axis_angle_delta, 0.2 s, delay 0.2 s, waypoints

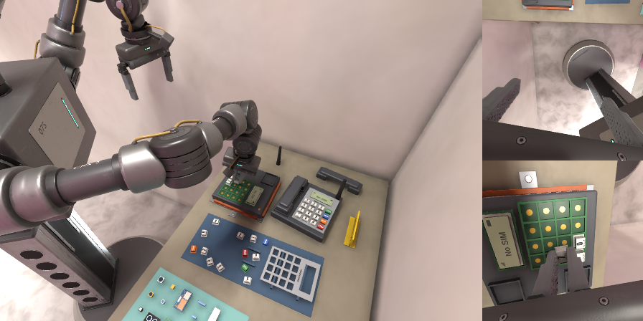R 587 -34 75, -13 15 -98, -87 46 19, 13. L 376 71 394, 0 0 -100, -76 -65 0, 110. Base. Camera 495 -614 754, 12 69 -71, 98 -19 -1

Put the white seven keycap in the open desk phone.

right position: 0.6 1.9 -0.5; rotation: 0.15 0.08 -0.99 9.1; gripper: 1.1
left position: 0.0 0.0 0.0; rotation: -0.01 0.04 1.00 0.6
base: 0.0 0.0 0.0
